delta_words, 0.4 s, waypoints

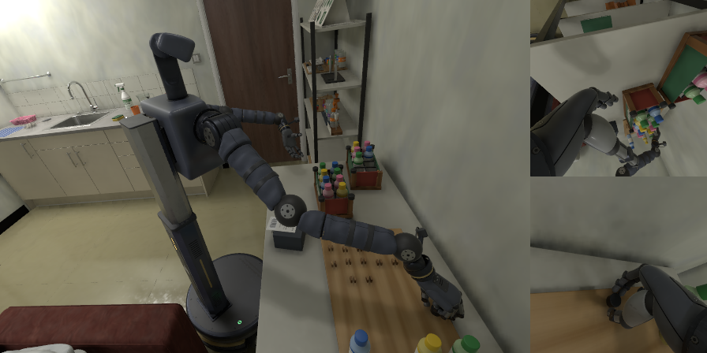R 380 741 388, 0 100 0, 78 0 -62, 29, tips 15 25 125, 24 68 126, 6 69 126, -10 40 66, -22 39 60. L 107 600 1197, 44 -7 -90, 4 -99 9, 96, tips 15 12 123, 21 -106 124, 4 -106 125, -13 -107 122, -28 -104 102. Base. Camera 1572, -7 54 84, 99 13 0

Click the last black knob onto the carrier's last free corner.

R left 1 down 5 tipaway 0 close 22t500502499i500491500m500493500r500500500l500500500 L right 0
